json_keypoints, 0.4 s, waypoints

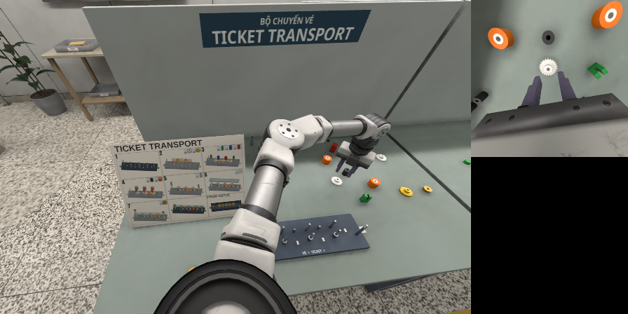R 664 -501 894, 0 0 -100, -71 -71 0, 33. Base. Camera 250 -10 1469, 69 -9 -72, -12 -99 0
{"arm": {"points": [664.5, -501.0, 1013.6, 683.2, -482.5, 893.5, 645.7, -519.9, 893.6]}, "base": [0.0, 0.0, 0.000]}

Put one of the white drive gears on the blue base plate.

{"arm": {"points": [666.7, -497.9, 960.4, 685.6, -480.7, 840.2, 648.1, -518.2, 840.7]}}
